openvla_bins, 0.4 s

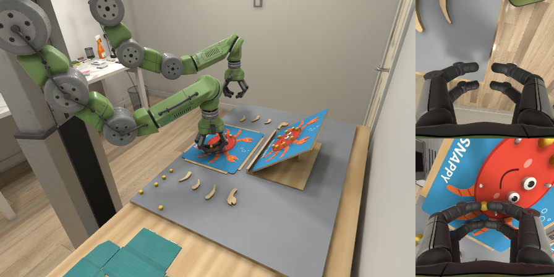R 18 48 978, 6 85 53, 98 -15 13, 7, tips 18 -12 130, 18 11 130, -18 5 130, -18 -7 130. L 135 -208 1280, 7 85 52, -93 -14 35, 19, tips 18 17 131, 18 -17 131, -18 -17 130, -18 17 130. Base. Camera 580, -6 -85 -53

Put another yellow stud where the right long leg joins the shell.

128 127 127 128 128 128 0 128 125 129 128 133 131 128 132 130 128 124 130 128 128 128 128 128 128 38 128 128 128 128 128 128 128 128 128 128 128 128 128 128 128
